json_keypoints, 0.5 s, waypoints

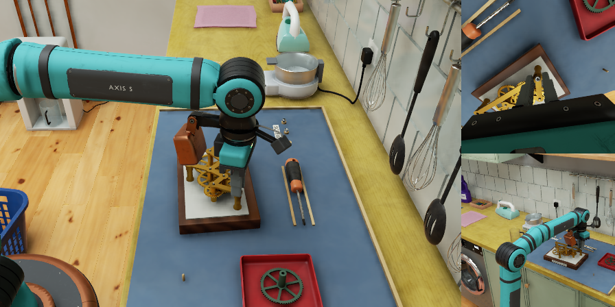R 697 -51 106, 0 0 -100, -29 -96 0, 18. Camera 654 -714 694, 3 79 -61, 100 -4 1
{"arm": {"points": [696.7, -51.0, 225.5, 702.0, -32.8, 105.5, 691.2, -68.7, 105.5]}}

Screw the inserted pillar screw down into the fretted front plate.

{"arm": {"points": [696.9, -50.3, 224.9, 700.9, -36.4, 104.9, 692.7, -63.7, 104.9]}}
